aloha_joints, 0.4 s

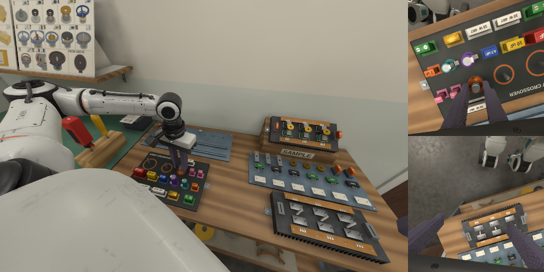R joints 125 47 -99 109 -62 98 -118, 392 -202 235, 0 0 -100, 0 100 0, 128. L joints 104 83 -109 130 88 -85 63, 326 346 38, 0 0 -100, -28 96 0, 27. Torso joints 352. Base. Head 41 40. Camera 134 56 472, 58 50 -64, 66 -75 0
[1.815, 1.455, -1.906, 2.265, 1.528, -1.482, 1.093, 0.21, 2.179, 0.824, -1.736, 1.906, -1.090, 1.705, -2.059, 1.00, 0.352, 0.000, 0.000, 0.000, 0.717, 0.697]

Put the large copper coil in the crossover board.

[1.850, 1.469, -1.849, 2.192, 1.598, -1.554, 0.891, 0.21, 2.179, 0.822, -1.736, 1.904, -1.090, 1.705, -2.058, 1.00, 0.352, 0.000, 0.000, 0.000, 0.717, 0.697]
